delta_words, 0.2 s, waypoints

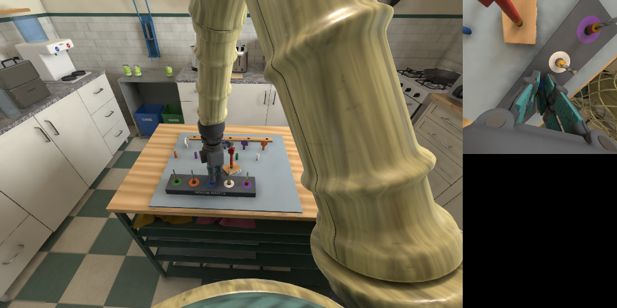R -63 557 508, 0 100 -1, 34 -1 -94, 12. Base. Head -23 41. Camera 635, 0 66 75, 100 0 0

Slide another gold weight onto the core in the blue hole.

R down 12 tipaway 0 open 14 B500500500
